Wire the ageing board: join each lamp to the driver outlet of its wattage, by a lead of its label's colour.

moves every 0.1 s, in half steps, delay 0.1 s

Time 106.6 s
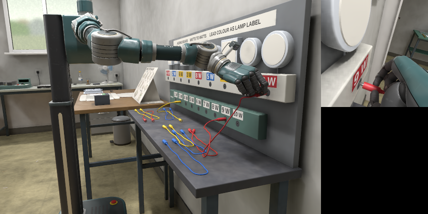C510 R573525422552585490526473407001t516535606i518557608m507546562r490544556l478542551e458484442

Rt504520487i504481486
Rt505522485i505479484
Rt505523484i505478483
R500492506
R502490508
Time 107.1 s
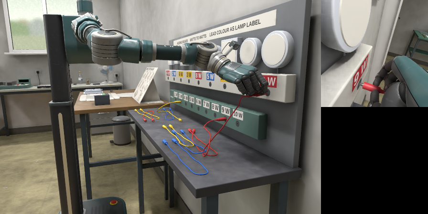C510 R573525422552585490526473407001t516536606i518557608m507546562r490544556l478542551e458484442

R504490508
R508492510
R510492510
R512492512
R514494512
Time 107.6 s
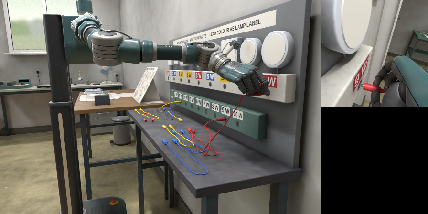C510 R574525422552585490526473407000t514536606i518557608m507546562r490544556l478542551e459484443

R516496514
R512494512
R510494512
hold
hold
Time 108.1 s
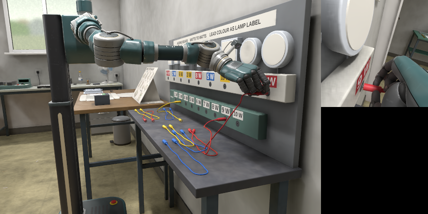C510 R575524422552585490526473407000t514536606i518557608m507546562r490544556l478542551e460485444

R506496512
R502496512
R500496514
hold
R504496514
R508496514
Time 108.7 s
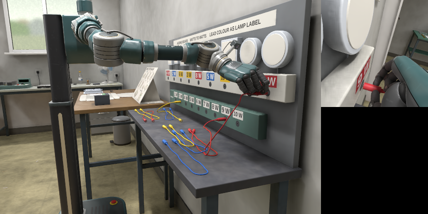C510 R575525423552585490526473407000t515536606i518557608m507546562r490544556l478542551e460485443

R512496516
R514496516
hold
hold
hold
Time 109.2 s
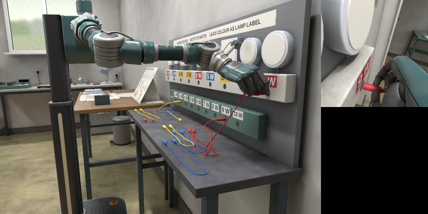C510 R575525423552585490525473407000t514536605i518557608m507546562r490544556l478542551e460486444

R506496516
R500494514
R498492514
R496492516
R500492516t506522485
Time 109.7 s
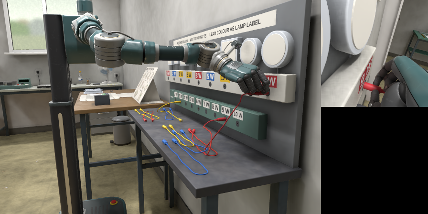C510 R575525424552585490526473407000t516537606i518558609m507546562r490544556l478542551e460485444

R504492516
R506492516
R508494516
R508494516
hold
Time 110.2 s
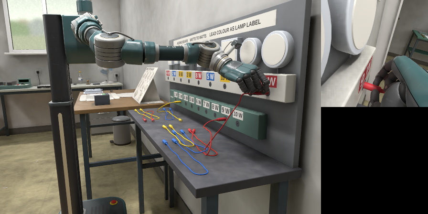C510 R575524424552585489525473407000t516537606i518558609m507546562r490544556l478542551e460486444

hold
R502494512
R498494512t504517490i504482487
R498494512t501506497i501493496
Rt500499500i500499500
R500494512t500498500i500501500
